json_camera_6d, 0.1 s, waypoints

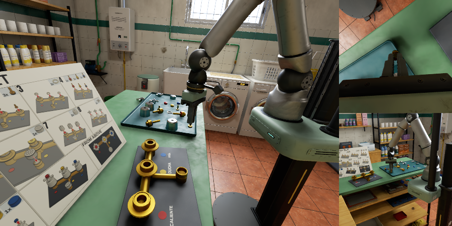R 85 28 631, -8 92 39, -59 27 -76, 7. Base. Camera 1210, 8 -92 -39
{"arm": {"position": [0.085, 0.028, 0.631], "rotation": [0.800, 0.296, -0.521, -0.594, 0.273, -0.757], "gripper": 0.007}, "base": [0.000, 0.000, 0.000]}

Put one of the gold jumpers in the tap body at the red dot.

{"arm": {"position": [0.056, 0.052, 0.543], "rotation": [0.794, 0.296, -0.532, -0.603, 0.263, -0.753], "gripper": 0.000}, "base": [0.000, 0.000, 0.000]}
